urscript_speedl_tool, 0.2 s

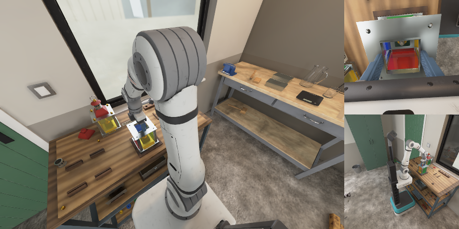R -182 516 437, 0 100 1, 60 0 -80, 69. Base. Camera 707, 0 70 72, 100 0 0

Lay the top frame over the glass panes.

speedl(in_tool([0.001, -0.002, 0.017, 0.00, 0.00, 0.00]), a=5)
rq_move(125)
set_base([0.000, 0.000, 0.00])
